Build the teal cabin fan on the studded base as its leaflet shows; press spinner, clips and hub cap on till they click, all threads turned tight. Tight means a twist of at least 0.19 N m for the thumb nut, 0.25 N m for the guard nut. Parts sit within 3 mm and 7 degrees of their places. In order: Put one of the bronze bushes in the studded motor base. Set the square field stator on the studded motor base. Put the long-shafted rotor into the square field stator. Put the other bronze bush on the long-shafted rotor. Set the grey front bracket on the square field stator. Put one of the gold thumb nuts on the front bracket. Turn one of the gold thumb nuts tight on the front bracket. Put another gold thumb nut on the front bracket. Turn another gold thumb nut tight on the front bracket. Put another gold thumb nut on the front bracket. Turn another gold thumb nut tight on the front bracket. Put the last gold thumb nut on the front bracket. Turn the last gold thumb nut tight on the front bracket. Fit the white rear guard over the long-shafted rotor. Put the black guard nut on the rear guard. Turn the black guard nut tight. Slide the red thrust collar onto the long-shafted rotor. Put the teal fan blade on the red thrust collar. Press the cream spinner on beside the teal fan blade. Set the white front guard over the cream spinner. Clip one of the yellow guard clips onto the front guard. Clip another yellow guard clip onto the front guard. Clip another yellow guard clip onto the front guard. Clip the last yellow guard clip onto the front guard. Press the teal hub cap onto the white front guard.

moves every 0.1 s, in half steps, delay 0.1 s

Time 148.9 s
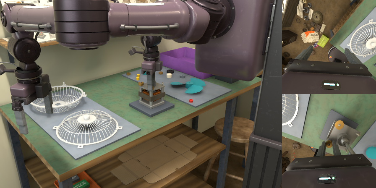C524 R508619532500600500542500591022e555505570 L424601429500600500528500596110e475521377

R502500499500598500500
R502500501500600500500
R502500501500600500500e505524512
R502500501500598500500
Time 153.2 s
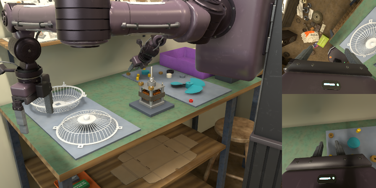C524 R485632636453568557577499564039e572532584 L424601429500600500528500596110e475520377

R501508511
R504502501
hold
hold
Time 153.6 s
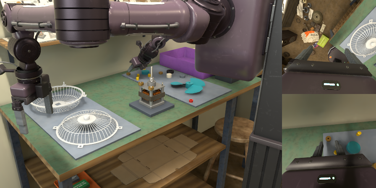C524 R484635640452567557576500565039e573537584 L424601429500600500528500596110e475520377

hold
hold
R494508507
R485516514e486540485
R479524521e477558479
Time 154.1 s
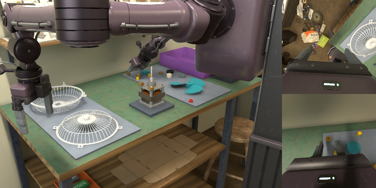C524 R483636641452567557576500564039e571538584 L424601429500600500528500596110e475520377

R482532526e465558469
R484526520501498502500
R490516514
R496506507
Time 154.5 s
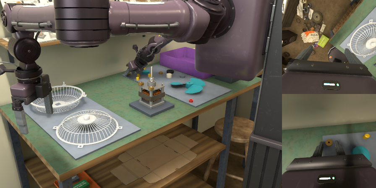C524 R478643646452567556576500565039e566549579 L424601429500600500528500596110e475520377

hold
hold
R504500499500500500461
hold
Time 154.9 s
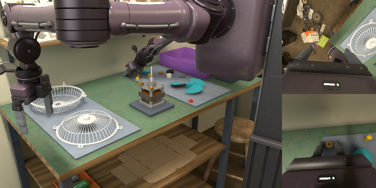C524 R477643647451566557576500565039e565551577 L424601429500600500528500596110e475520377

hold
hold
hold
hold
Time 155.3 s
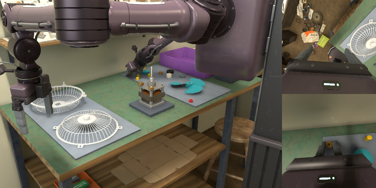C524 R477643647451566557576500565023e565551577 L424601429500600500528500596110e475520377

hold
hold
R504490499
R507476496
R516456482
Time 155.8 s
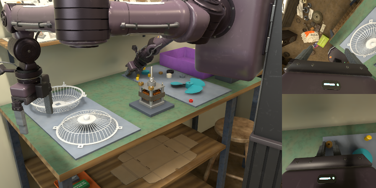C524 R478642647451567557576500565022e565550578 L424601429500600500528500596110e475520377

R526446460
R538444440498490499500
R542446427498480499500e586454533
R543446423500474500500e588462526
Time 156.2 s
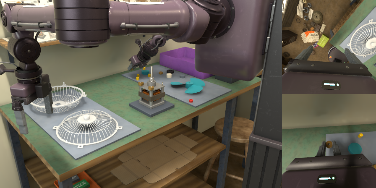C524 R484631637449567554573500569022e577538586 L424601429500600500528500596110e475520377

R542446421500470500500e585466516
R542446421498468499500e595482509
R539442422499468502500e591486502
R537440423499468502500 Le494506507
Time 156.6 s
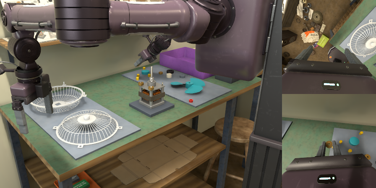C524 R493619619438567541555500583022e599531590 L424601429500600500528500596110e475520377

R534436425500468500500
R536448419500466500500
R538460411498466499500
R544474407498468499500
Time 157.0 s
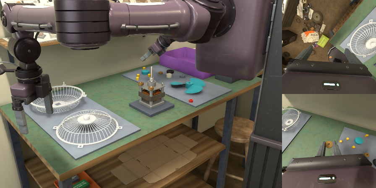C524 R500607601430567525533500594022e617527588 L424601429500600500528500596110e475521377

R548486406500470500500
R548494406500472500500
R548500406500476500500
R545506417500486500500
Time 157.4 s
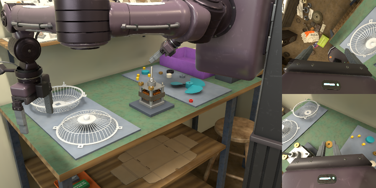C524 R510604581426567509512500599022e631528583 L424601429500600500528500596110e475521377

R539510430
R527512452
R516514475
R509508490
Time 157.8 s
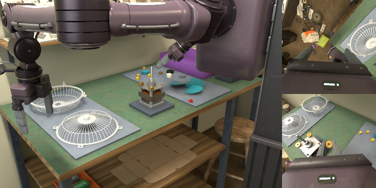C524 R517606567426567506508500600022e638530579 L424601429500600500528500596110e475521377

hold
hold
hold
R493502490
R484506477
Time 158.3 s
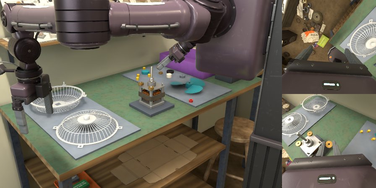C524 R518607567426567506508500600022e638530579 L424601429500600500528500596110e475521377

R475510464
R469510456
R475508464
R484506475
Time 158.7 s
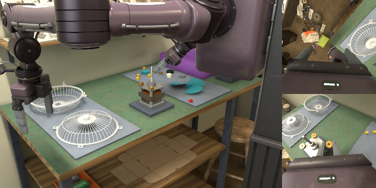C524 R512609559426567506508500600022e628531584 L424601429500600500528500596110e475521378

R494506486
R500506494
R502508499
R504508501
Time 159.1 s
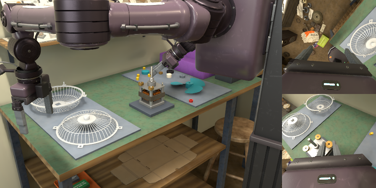C524 R510611556426567506508500600022e623532586 L424601429500600500528500596110e475521377

R502510501
R502512501
R502512499
R502510499
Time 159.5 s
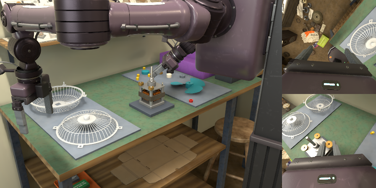C524 R510613556426567506508500600022e622532586 L424601429500600500528500596110e475521377

R504506501
hold
hold
R504504501
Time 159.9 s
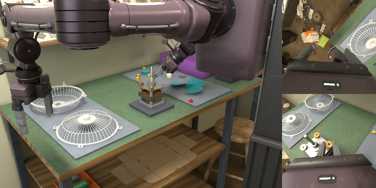C524 R509615556426567506508500600022e621533586 L424601429500600500528500596110e475521377

R504510501
R504510501
R504510501
hold
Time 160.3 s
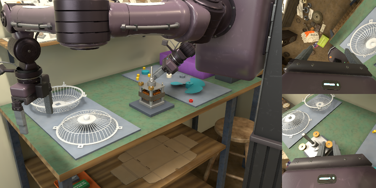C524 R509617556426567506508500600022e621533586 L424601429500600500528500596110e475521377

hold
hold
R504500501500500500510
R504500501500500500509
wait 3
